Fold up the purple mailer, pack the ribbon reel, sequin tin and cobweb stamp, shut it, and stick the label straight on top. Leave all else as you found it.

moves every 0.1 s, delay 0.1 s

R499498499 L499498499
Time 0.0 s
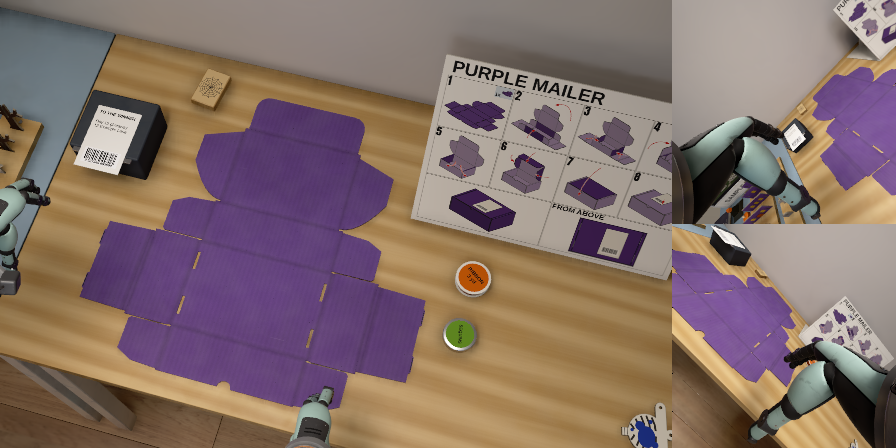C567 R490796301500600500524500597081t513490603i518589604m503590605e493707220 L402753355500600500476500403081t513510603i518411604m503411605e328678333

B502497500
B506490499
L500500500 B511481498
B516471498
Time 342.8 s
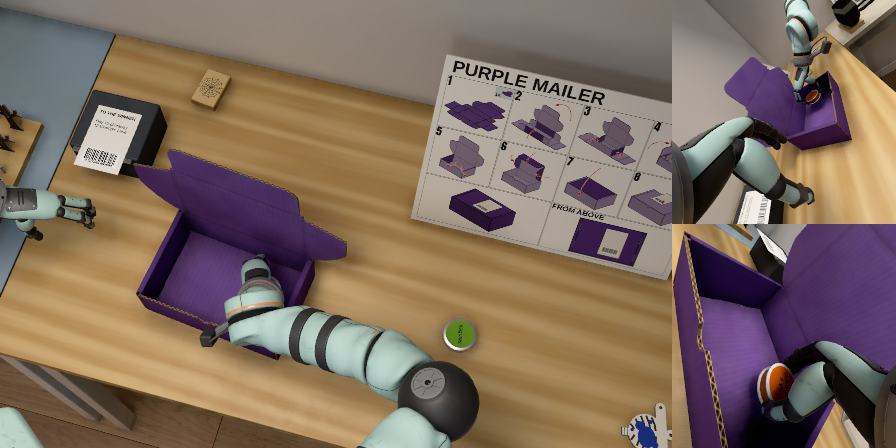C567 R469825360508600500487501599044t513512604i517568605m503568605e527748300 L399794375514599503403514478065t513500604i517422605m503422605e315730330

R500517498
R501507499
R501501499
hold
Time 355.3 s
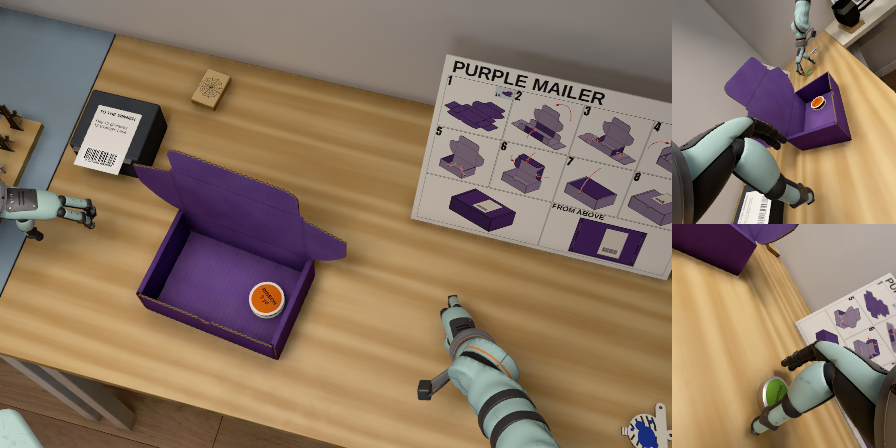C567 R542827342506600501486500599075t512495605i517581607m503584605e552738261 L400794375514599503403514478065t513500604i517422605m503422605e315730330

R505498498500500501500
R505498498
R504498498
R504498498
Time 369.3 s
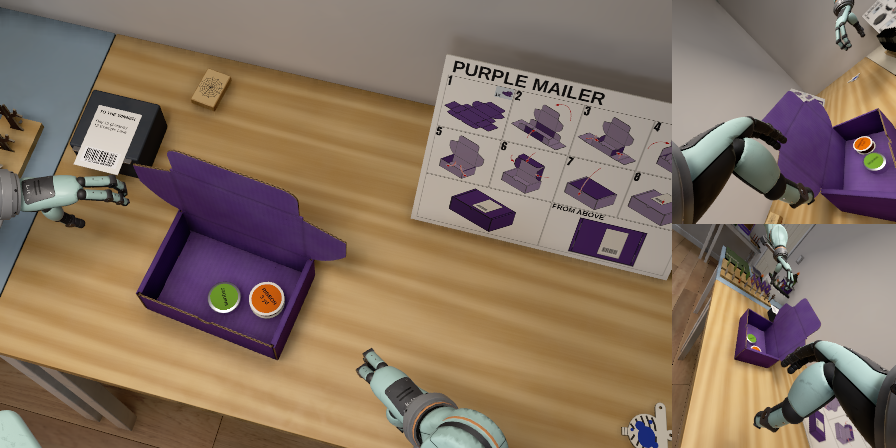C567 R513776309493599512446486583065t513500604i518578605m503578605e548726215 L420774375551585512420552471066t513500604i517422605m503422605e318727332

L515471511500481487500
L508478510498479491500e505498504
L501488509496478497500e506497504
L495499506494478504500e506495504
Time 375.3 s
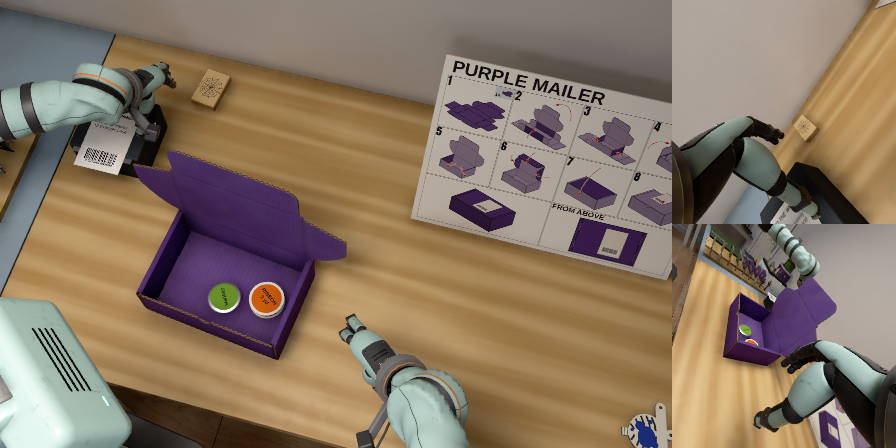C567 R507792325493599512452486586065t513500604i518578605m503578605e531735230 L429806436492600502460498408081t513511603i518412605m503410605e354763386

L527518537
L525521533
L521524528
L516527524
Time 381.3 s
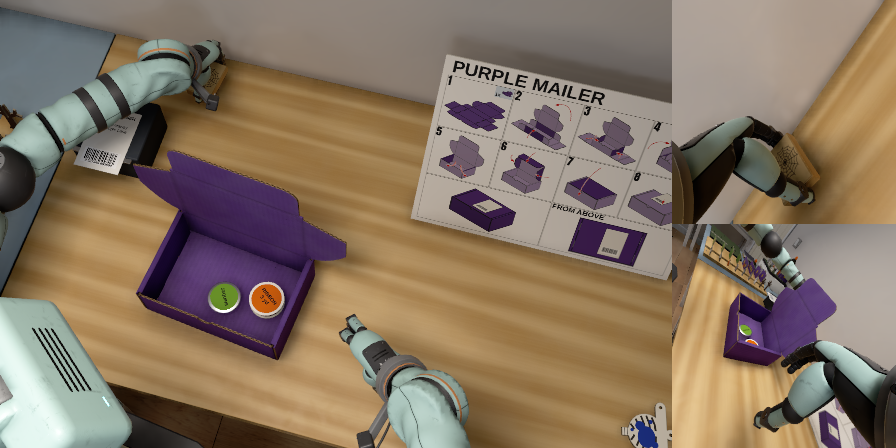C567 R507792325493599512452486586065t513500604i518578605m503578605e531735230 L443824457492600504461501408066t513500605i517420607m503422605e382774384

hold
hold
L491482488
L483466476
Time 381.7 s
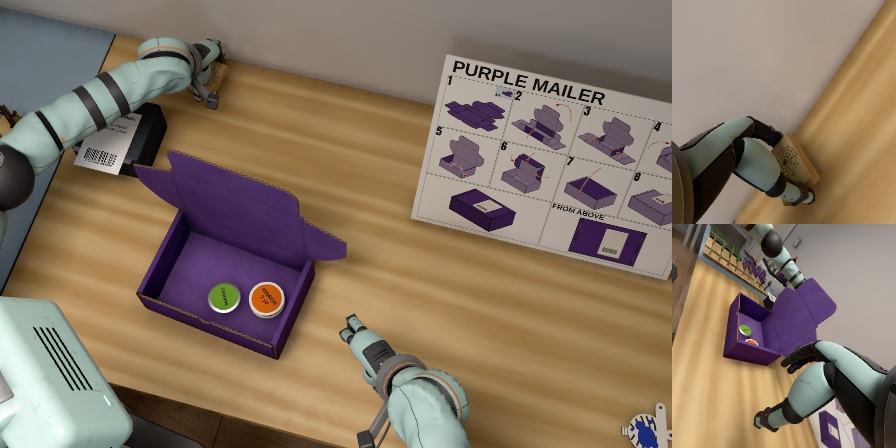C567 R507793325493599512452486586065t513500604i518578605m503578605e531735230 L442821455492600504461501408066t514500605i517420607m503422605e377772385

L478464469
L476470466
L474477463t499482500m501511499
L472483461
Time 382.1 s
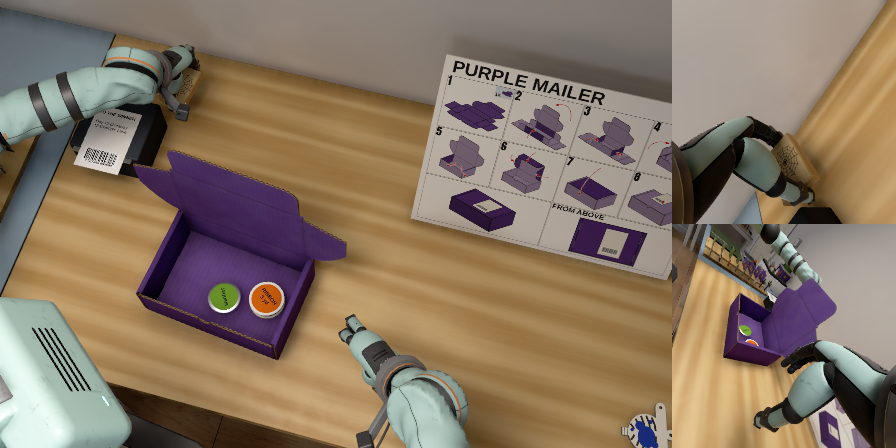C567 R507792325493599512452486586065t513500604i518578605m503578605e531735230 L434809443493600505461502408066t513500605i517420607m503422605e362767387

L472487459
L473489458e466485492
L475492456
L476495454
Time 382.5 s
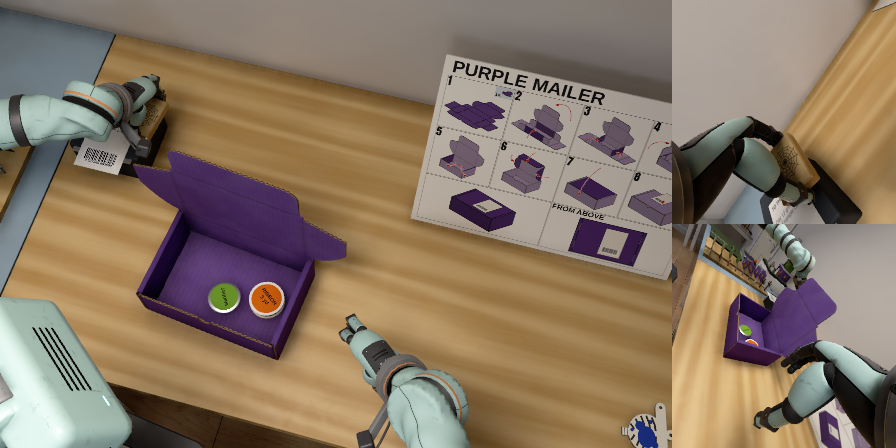C567 R507792325493599512452486586065t513500604i518578605m503578605e531735230 L422804425493600505461502408066t513500605i518421607m504422605e344761384

L478497453
L479498453
L479498453
L480498454
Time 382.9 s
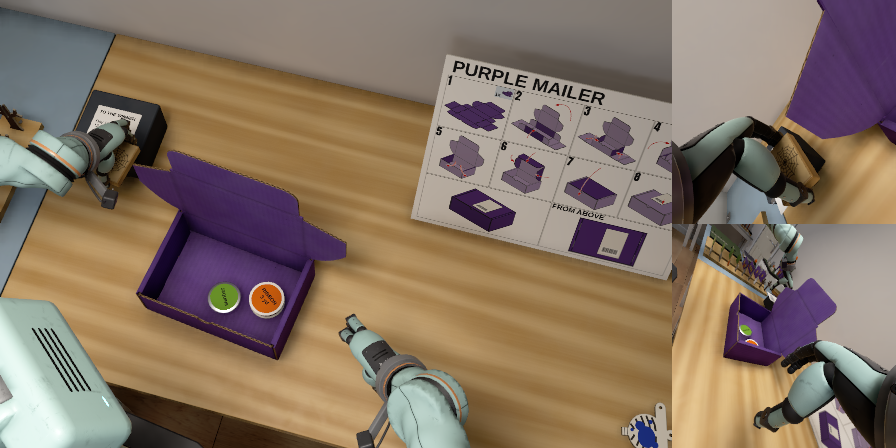C567 R507792325493599512452486586065t513500604i518578605m503578605e531735230 L413803404493600505461502408066t513500605i518421607m504422605e332756379

L483499455
L489500457
L505502464
L522504471
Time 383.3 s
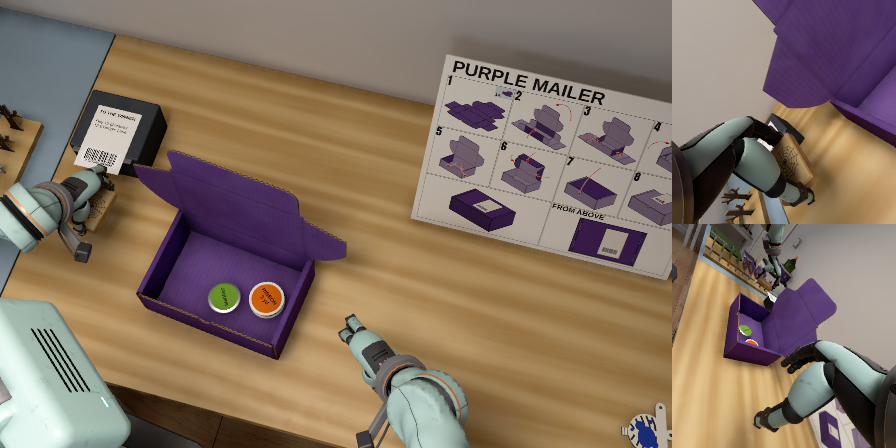C567 R507792325493599512452486586065t513500604i518578605m503578605e531735230 L408804384493600505461502408066t513500605i518421607m504422605e330752377

L535506477
L544506481499499500500
L547506482
L545507482
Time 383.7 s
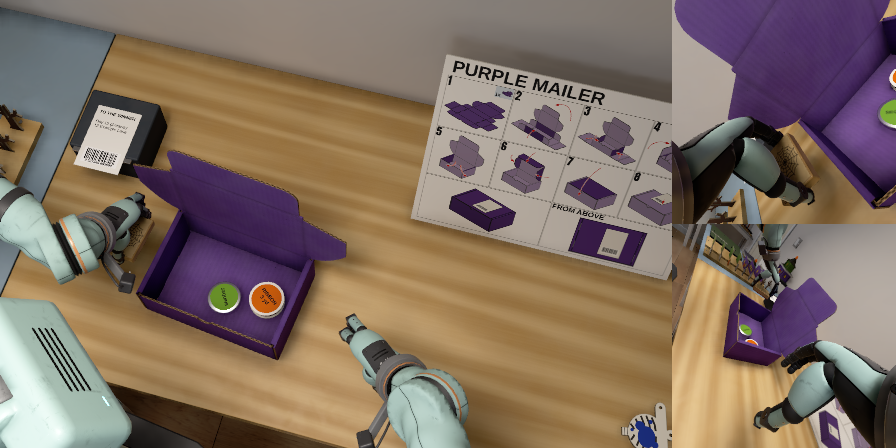C567 R507792325493599512452486586065t513500604i518578605m503578605e531735230 L427808375492600503462500408066t513500605i518421607m504422605e355752385

L540510484500500500500
L533515487t501482500
L519525492500500499500
L507534497
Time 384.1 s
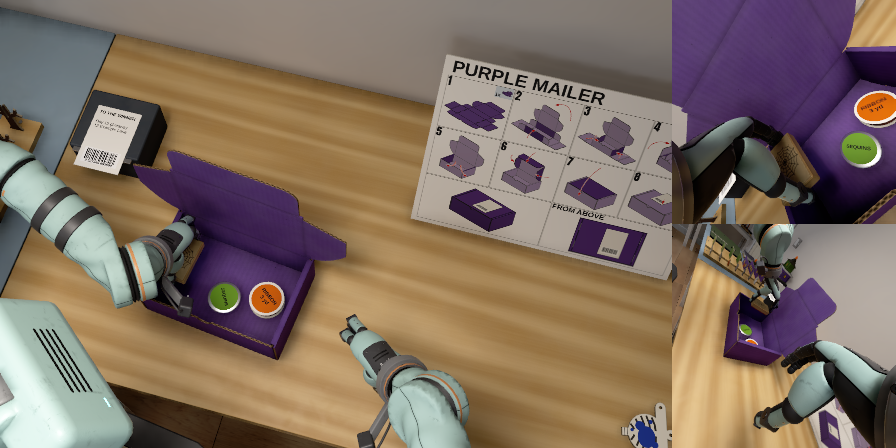C567 R507792325493599512452486586065t513500604i518578605m503578605e531735230 L441814370491600504462500407066t513500605i518421607m504422605e372754386

L500536499
L498534499
L498525500
L499516499
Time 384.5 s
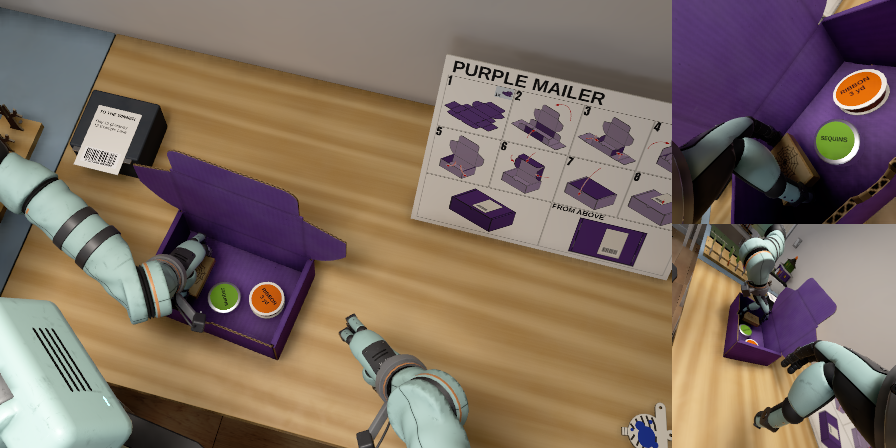C567 R507792325493599512452486586065t513500604i518578605m503578605e531735230 L442829369492600503462500407066t513500605i518421607m504422605e376766386

L499507499
hold
hold
Lt500491501i500503501m500505500
Lt499500500i500501500m500501500
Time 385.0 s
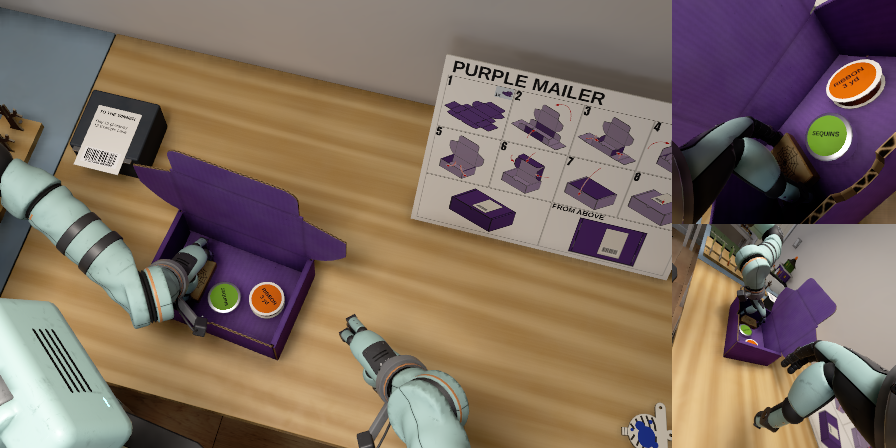C567 R507792325493599512452486586065t513500604i518578605m503578605e531735230 L442832369492600504462500408066t514500605i517420607m504422605e376769386

Lt500501500i500499500m500499500
Lt500501500i500499500m500498500
Lt500501500i500498499m500498500
Lt500502500m500497500
Lt500503500m500497500
hold
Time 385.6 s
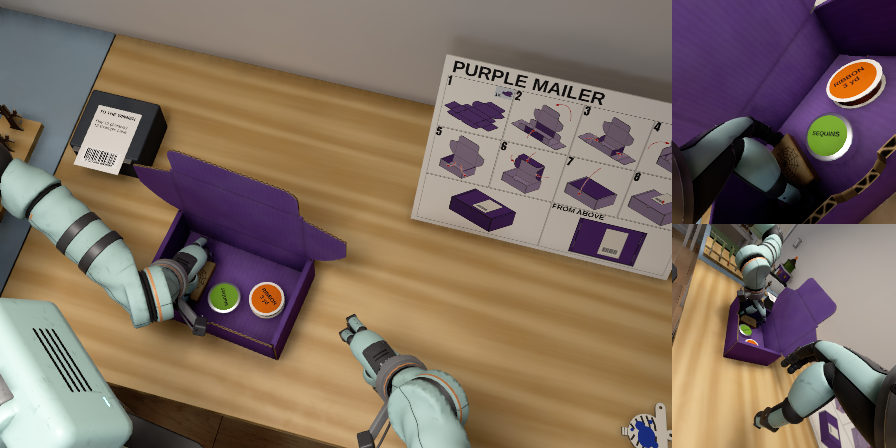C567 R507792325493599512452486586065t513500604i518578605m503578605e531735230 L442832369492600503462500408073t513505604i517419607m503419605e376769386

hold
Li500497499
hold
Lt501498500
L499490499i500496499
L499472499
L499460499t500501500m500498500e497474500
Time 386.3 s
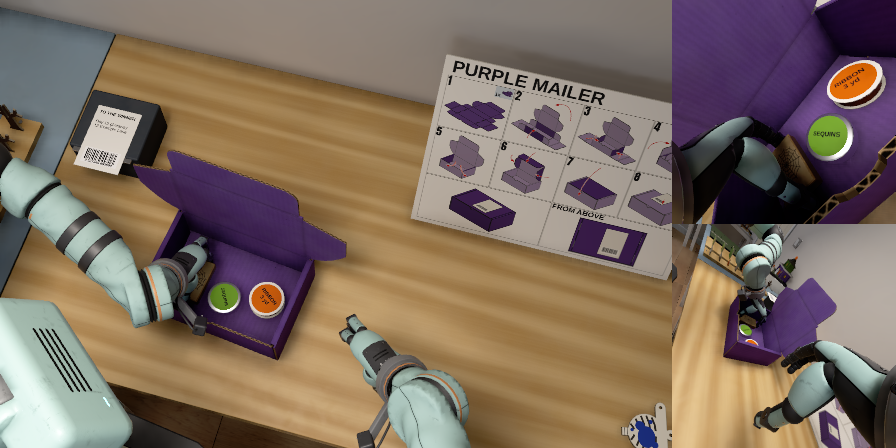C567 R507792325493599512452486586065t513500604i518578605m503578605e531735230 L442831369492600503462500407075t514505604i517419607m503418605e376768386

L498458499t499502500i500496499m500496500
L497462500500503500500t499502500
L495471500500507499500i500499500
L493481500500511498500
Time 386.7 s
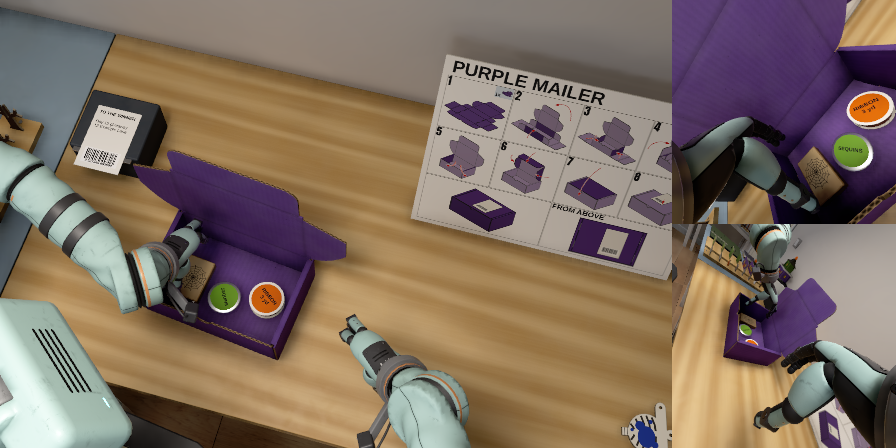C567 R507792325493599512452486586065t513500604i518578605m503578605e531735230 L441814369493600504460500408080t513507604i517414605m503414605e373756386

L490490500500515498500i501500500
L489494500500517498500t500501500i500499500
L489494500499517498500
L489494500499517498500
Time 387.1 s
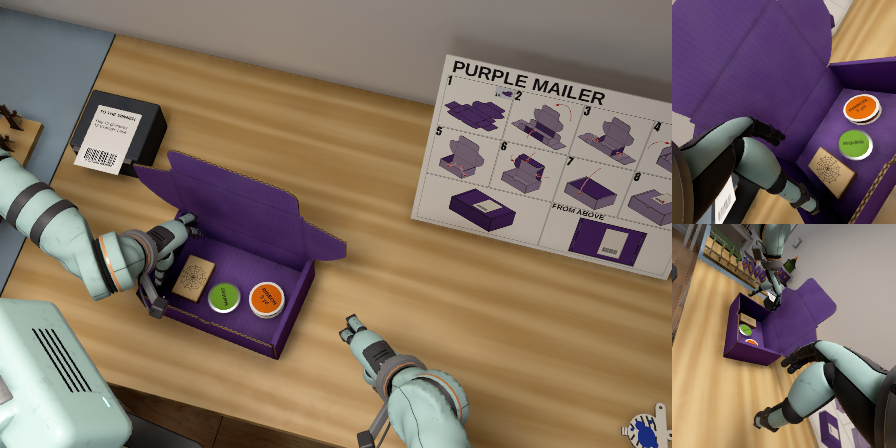C567 R507792325493599512452486586065t513500604i518578605m503578605e531735230 L438808370496600505441502419081t513507604i518414605m503414605e362758386

L489495500500518498500
L489495500500518498500
L489495500500518498500
L489494500500518498500e470510492
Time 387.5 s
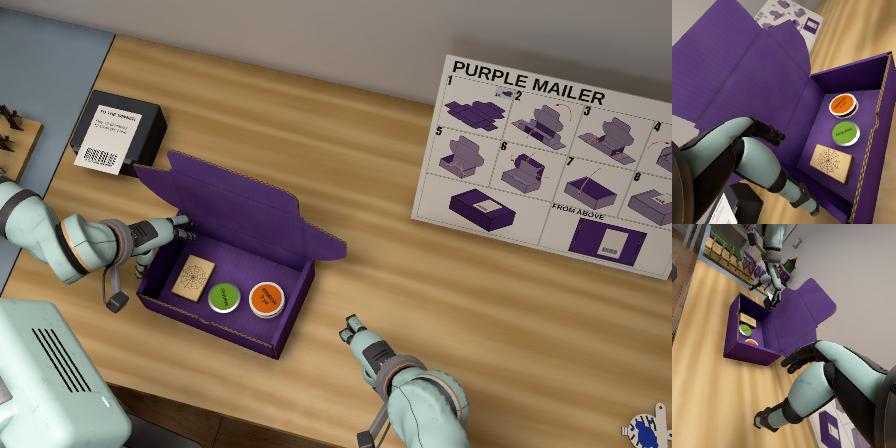C567 R507792325493599512452486586065t513500604i518578605m503578605e531735230 L433806370501600505420504441081t513508604i517414605m503414605e344763384

L489494500499517497500
L489495500499517497500
L489495501500518498500
L490495501500518498500
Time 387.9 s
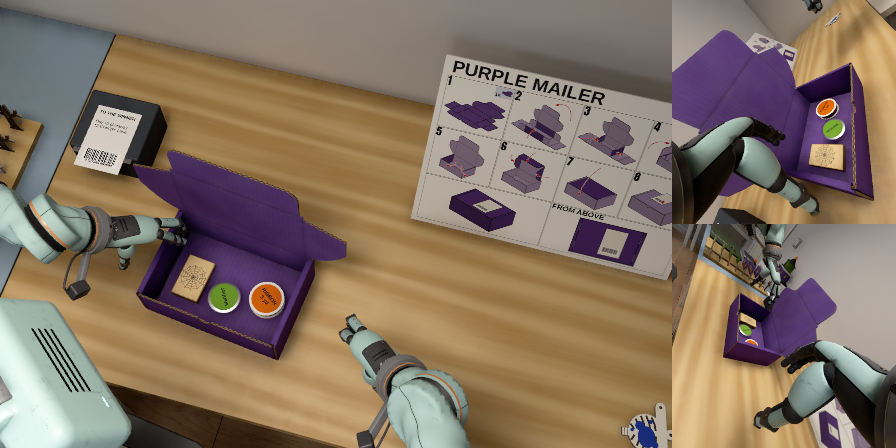C567 R507792325493599512452486586065t513500604i518578605m503578605e531735230 L429804370505600503408506461081t513508604i517414605m503414605e334765381

L490494500500518498500
L492495500500513498500
L496497500500506499500
hold
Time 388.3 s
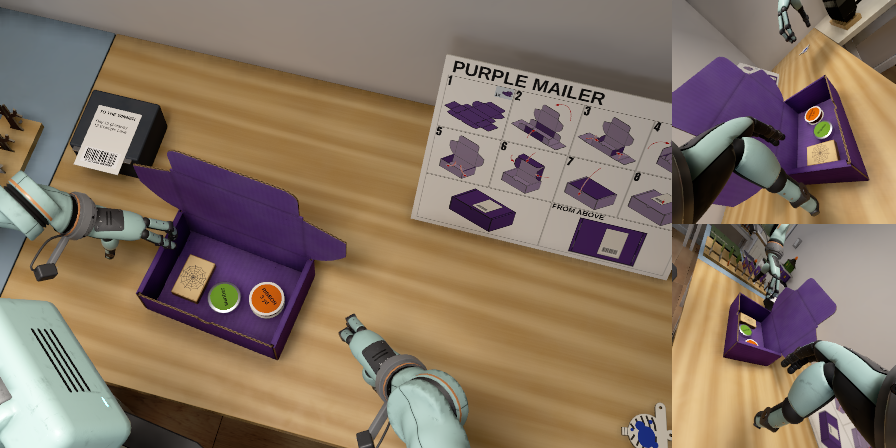C567 R507792325493599512452486586065t513500604i518578605m503578605e531735230 L426803370509600502402509485081t513508604i517414605m503414605e326765376

hold
hold
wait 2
L500499499
hold
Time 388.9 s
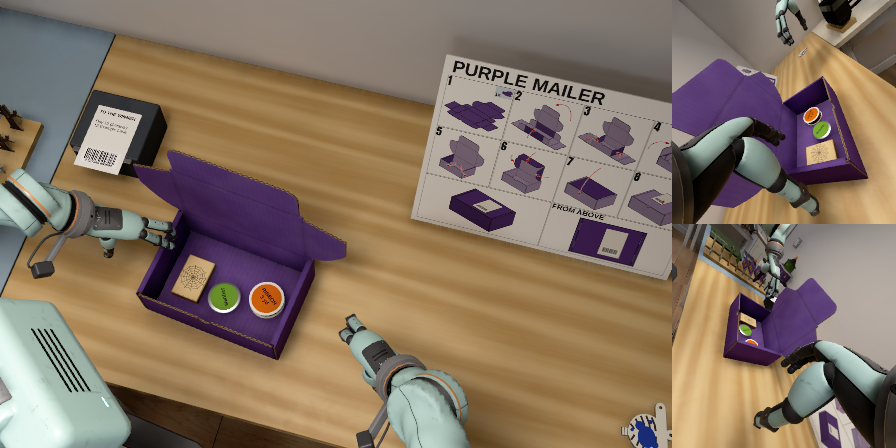C567 R507792325493599512452486586065t513500604i518578605m503578605e531735230 L425803370509600502401509486081t513508604i517414605m503414605e326765376

hold
hold
R499497499 L499497499
R499491498e501493501 L499491499e500493498
R499484498501500499500e502485500 L499484499e500486496
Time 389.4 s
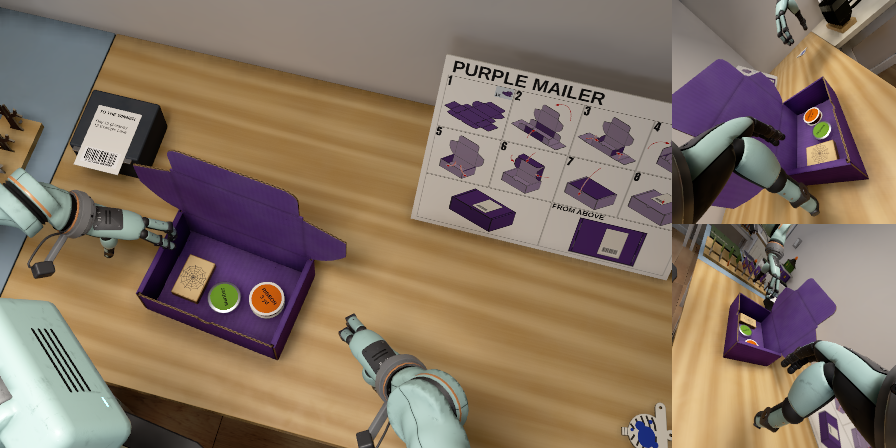C567 R507792325493599512452486586065t513500604i518578605m503578605e531735230 L426802370509600502401509486081t513508604i517414605m503414605e326764376

R498479498e503480501 L499479498e499480494
R498476497e504480502 L499476497501500499500e500478494
R500471498e503480500 L499472499e500476494
R500474500e504481501 L499475500500500500500e500478494
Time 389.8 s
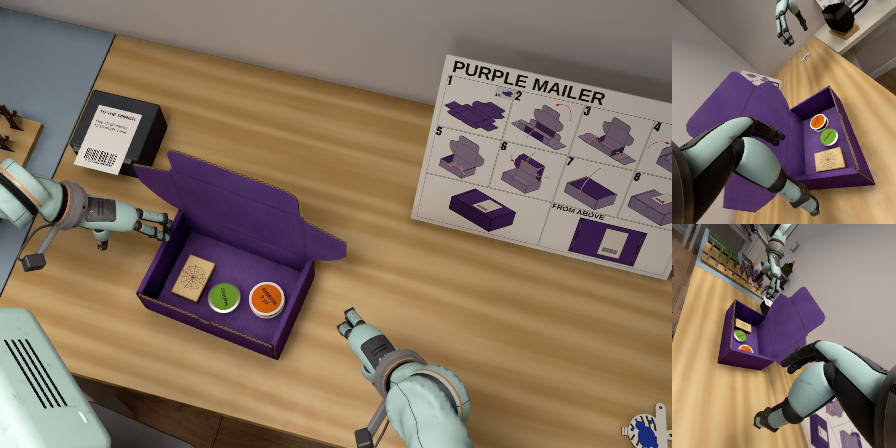C567 R507782324494599513452486586065t513500604i518578605m503578605e531727229 L426792370510599503401510487081t513508604i517414605m503414605e325756374

R500479500e504482502 L499479500e501480495
R499480500e504483502 L500480500e501481495
R499479500e504483501 L499479499e501480495
R499479499e503483501 L499479499e500480495
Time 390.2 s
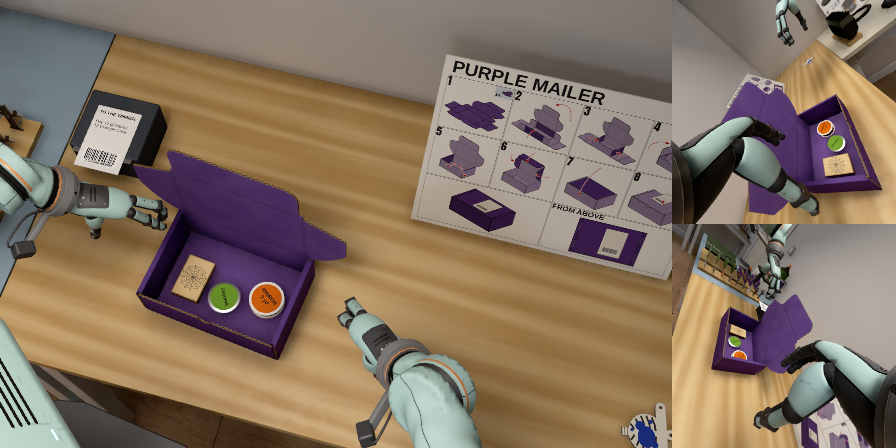C567 R507771325494599513452486586065t513500604i518578605m503578605e533716229 L426781370510600502401510487081t513508604i517414605m503414605e325743371

R499481498e503485501 L499482499e501482496
R500481499e503486501 L499482499e501482496
R500481500e503486502 L499481500e501482496
R499482500e503486502 L499482500e501483496
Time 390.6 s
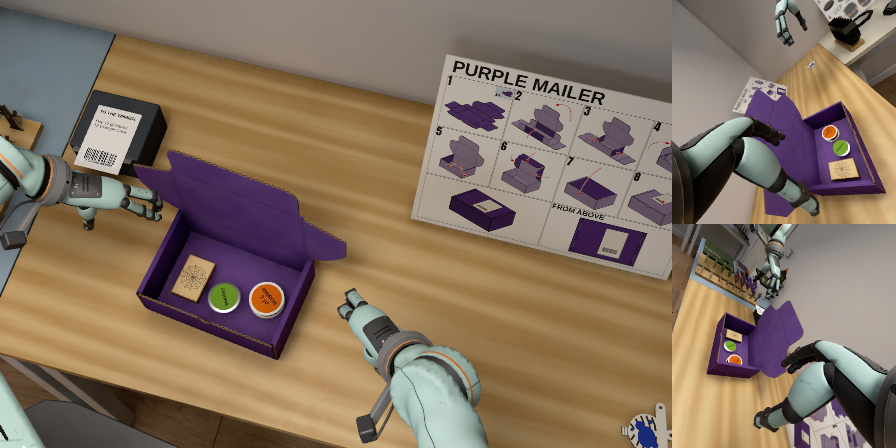C567 R507764325494599513451486586065t513500604i518578605m503578605e533711229 L426774370510600502401510487081t513508604i517414605m503414605e325737369

R499482500500500500500e503486502 L499482500e501483497
R499482499e503486501 L500482500e501483497
R499482499e503486501 L500482499499500500500e502482497
R500484500500500500500e503486502 L499484499e501483497
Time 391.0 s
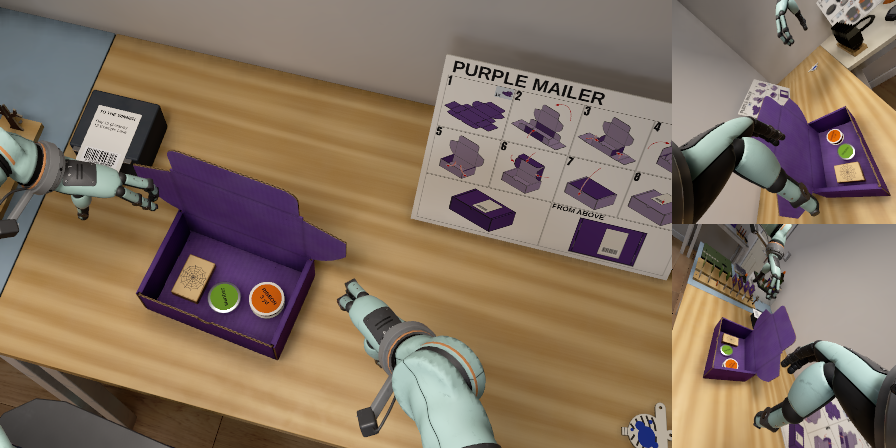C567 R507756325494599513451486586065t513500604i518578605m503578605e534705229 L426766370509600502401510487081t513508604i517414605m503414605e325729368

R500490500e503491503 L499490500e501489498
hold
hold
hold
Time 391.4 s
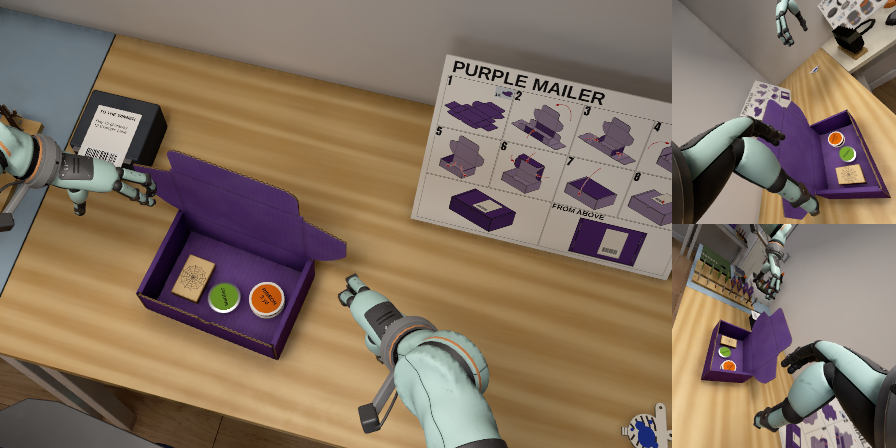C567 R507753325493599512452486586065t513500604i518578605m503578605e535700230 L426763370509600501401509487081t513508604i517414605m503414605e325724366

R499497499500500500500
hold
R498500500500498500500t500497500i500503500m500503500 L497500500500502500500
R496510507500491500500t500492499i500507500m500509500 L492507505500508499500
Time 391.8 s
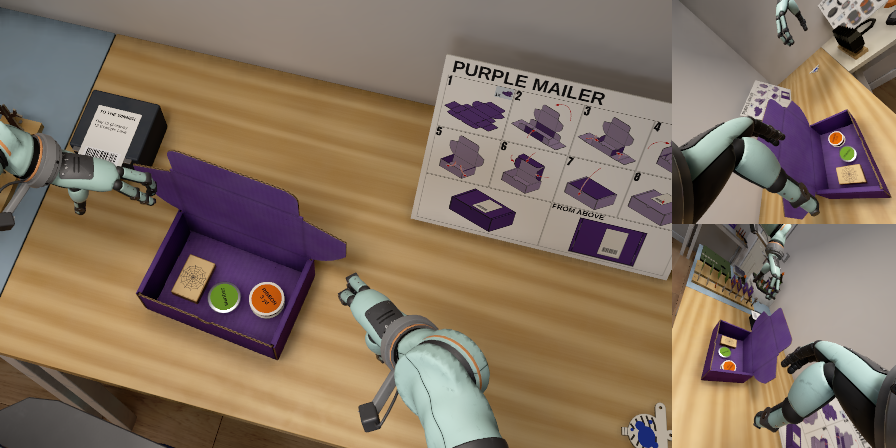C567 R507753325493599512451486586065t513500604i518578605m503578605e535700230 L426763371509600501401509487081t513508604i517414605m503414605e325724367

R494519514500485500500t500492500i500507500 L487515509500515498500
R493522518500482500500i500505500 L485518512500518498500
R493522518501482500500 L484518513500518498500
R493522516501482500500 L484517512500518498500
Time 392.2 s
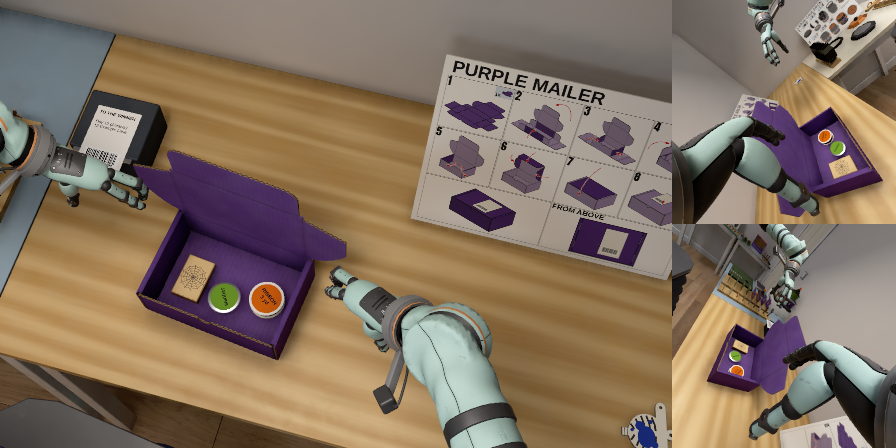C567 R504763333490599510430486570081t513492604i518586605m503587605e541713243 L420772376512599498402512513081t513508604i517414605m503414605e321731364

R493522515500482500500 L485516510500518499500
R493522516500482500500 L488515509500518499500
R493522516501482500500 L491512510501518499500
R494519517501483500500 L496508511502518499500
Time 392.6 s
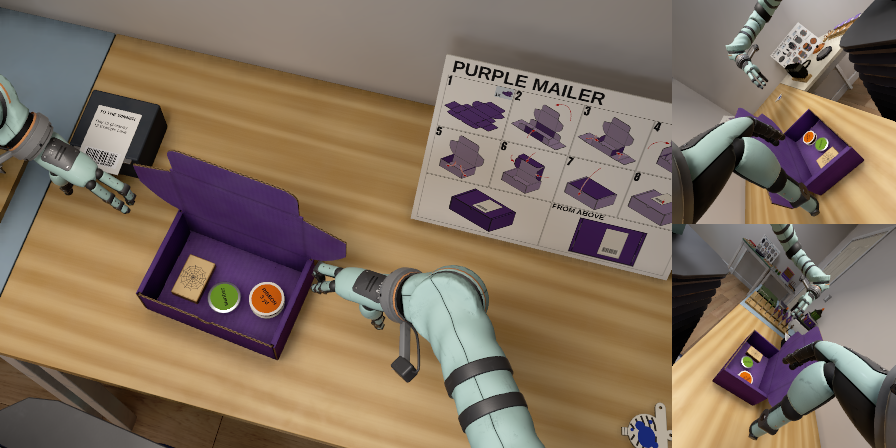C567 R501774340486599507413485547081t513492604i518586605m503587605e543726258 L414779381513599494409515540081t513508604i517414605m503414605e323738364

R494516517501483499500 L500505511502517499500
R495512516502482499500 L504501510503517500500
R495507516502482499500 L508497509504518500500
R496501516502483498500 L511495509504518500500
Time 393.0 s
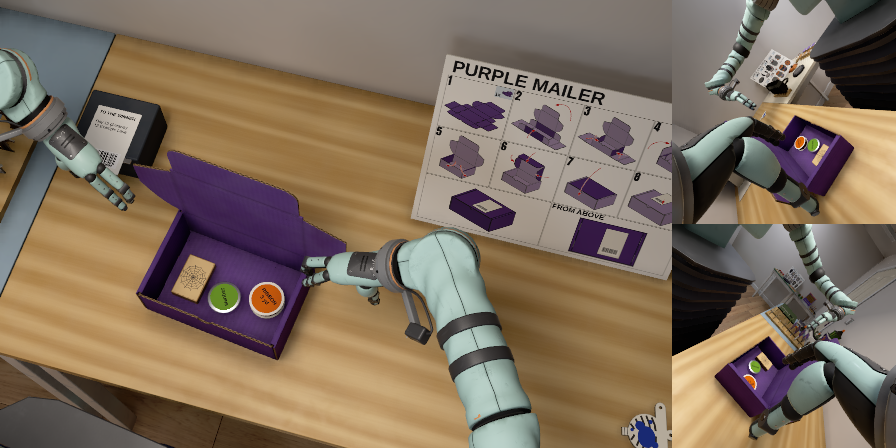C567 R500780347485599505404484524081t513492604i518586605m503587605e541733269 L416781385513599494422514561081t513508604i517414605m503414605e329740367

R497497516503483497500 L513494509504517500500
R497495516503482497500e488498531 L513493509504517500500
R497494515503483497500 L513493509504517500500
R496493516504483497500 L513494509504517499500
